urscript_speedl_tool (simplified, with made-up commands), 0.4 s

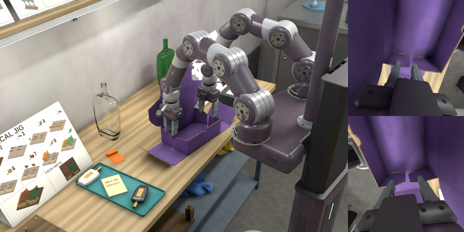R 149 1009 1640, 0 100 1, -74 -1 68, 64. L -22 1009 1487, -2 100 0, 74 1 -68, 31. Base. Camera 1882, 0 53 85, 100 1 0

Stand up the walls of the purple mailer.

right: speedl(in_tool([0.000, 0.000, -0.001, 0.00, 0.00, 0.00]), a=5)
right: rq_move(77)
left: speedl(in_tool([0.008, 0.000, -0.007, 0.00, 0.00, 0.00]), a=5)
left: rq_move(168)
set_base([0.000, 0.000, 0.000])
